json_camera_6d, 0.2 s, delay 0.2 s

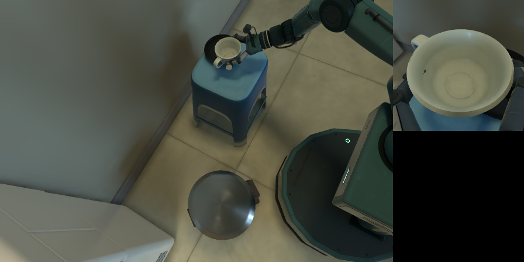R 118 -291 960, -86 16 48, 3 -93 36, 80, tips 0 -46 123, 10 50 124, -10 47 123. Camera 1357, -12 -33 -93
{"arm": {"position": [0.118, -0.291, 0.960], "rotation": [-0.505, -0.328, -0.798, 0.029, -0.931, 0.364], "gripper": 0.080, "thumb": [0.000, -0.046, 0.123], "index": [0.010, 0.050, 0.124], "middle": [-0.010, 0.047, 0.123]}}

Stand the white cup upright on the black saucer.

{"arm": {"position": [0.097, -0.344, 1.000], "rotation": [-0.464, -0.364, -0.808, 0.183, -0.932, 0.314], "gripper": 0.065, "thumb": [0.000, -0.018, 0.120], "index": [0.010, 0.029, 0.125], "middle": [-0.010, 0.022, 0.123]}}
